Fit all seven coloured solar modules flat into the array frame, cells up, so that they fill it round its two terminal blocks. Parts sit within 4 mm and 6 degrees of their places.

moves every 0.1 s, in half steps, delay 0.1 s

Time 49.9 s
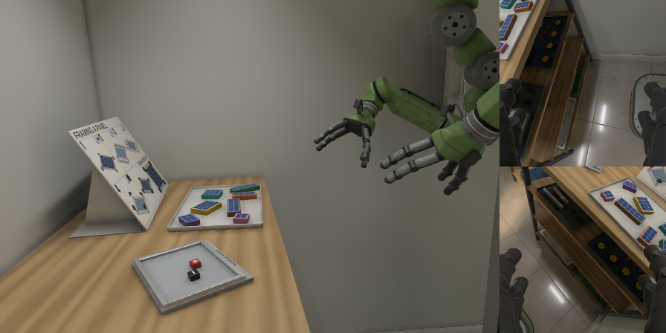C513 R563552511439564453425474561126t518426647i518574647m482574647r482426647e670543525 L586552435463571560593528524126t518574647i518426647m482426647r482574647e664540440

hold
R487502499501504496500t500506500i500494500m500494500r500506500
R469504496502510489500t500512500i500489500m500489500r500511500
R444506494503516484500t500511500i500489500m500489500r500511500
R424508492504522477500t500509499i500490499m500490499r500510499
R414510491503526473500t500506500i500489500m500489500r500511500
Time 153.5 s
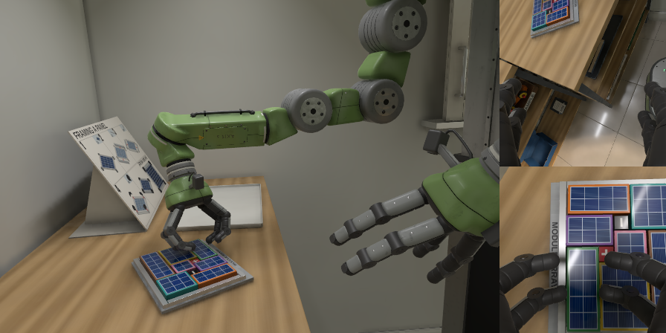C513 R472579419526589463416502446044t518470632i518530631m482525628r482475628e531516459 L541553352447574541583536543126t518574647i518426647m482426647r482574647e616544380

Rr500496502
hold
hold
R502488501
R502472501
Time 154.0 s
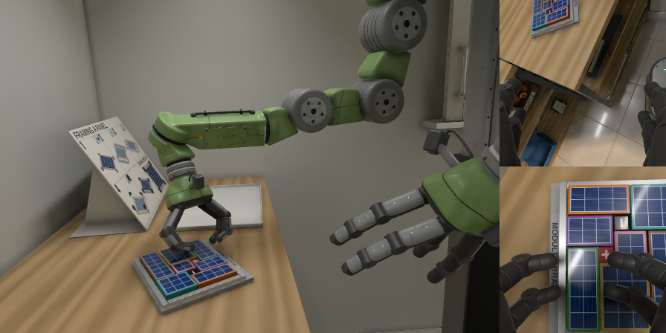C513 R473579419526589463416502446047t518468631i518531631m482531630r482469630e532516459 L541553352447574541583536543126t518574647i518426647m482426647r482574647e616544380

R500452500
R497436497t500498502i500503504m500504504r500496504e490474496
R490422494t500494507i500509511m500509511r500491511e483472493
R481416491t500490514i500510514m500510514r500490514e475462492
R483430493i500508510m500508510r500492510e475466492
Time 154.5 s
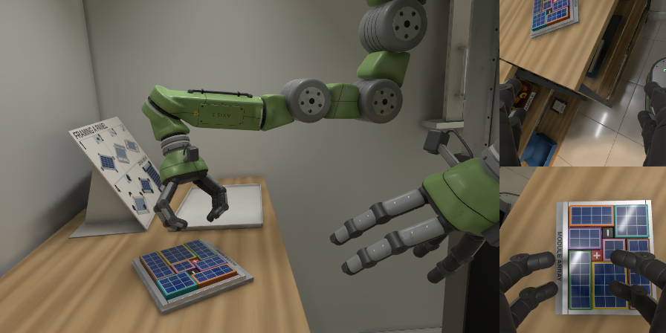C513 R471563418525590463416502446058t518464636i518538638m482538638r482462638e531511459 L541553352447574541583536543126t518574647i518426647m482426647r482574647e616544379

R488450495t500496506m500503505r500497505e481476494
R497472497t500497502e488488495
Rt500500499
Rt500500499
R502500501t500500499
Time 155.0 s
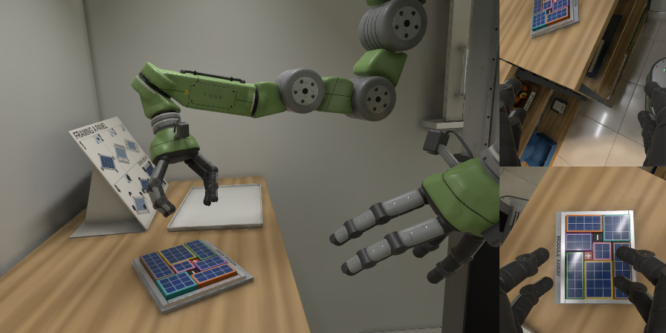C513 R468554417526589463416502446070t518458645i518543645m482543645r482457645e527505458 L541553352447574541583536543126t518574647i518426647m482426647r482574647e616544380

Rt500499500
hold
hold
hold
hold
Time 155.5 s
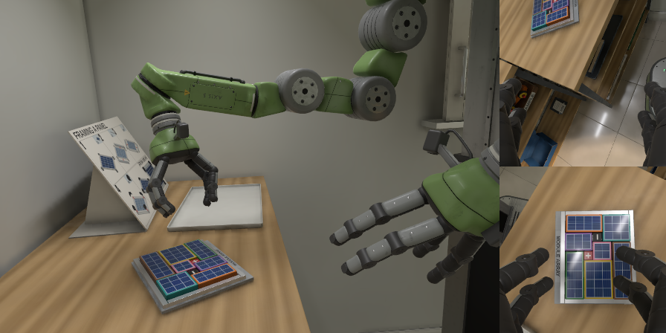C513 R468554417526589463416502446070t518457645i518543645m482543645r482457645e527505458 L541553352447574541583536543126t518574647i518426647m482426647r482574647e616544380

hold
hold
hold
hold
hold
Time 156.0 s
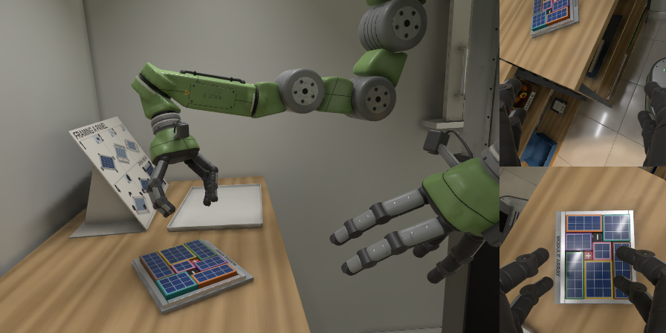C513 R468554417526589463416502446070t518457645i518543645m482543645r482457645e527505458 L541553352447574541583536543126t518574647i518426647m482426647r482574647e616544380

done
